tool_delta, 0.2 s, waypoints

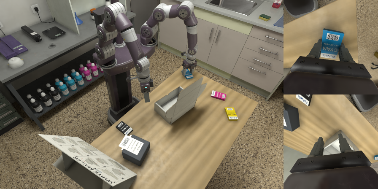R 20 818 717, 12 98 -14, -6 15 99, 49. L 349 976 1100, 0 100 0, 95 0 31, 55. Base. Camera 993, -1 74 67, 100 1 0

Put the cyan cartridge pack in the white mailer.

R500500500 L493493460500499499497 B500500500
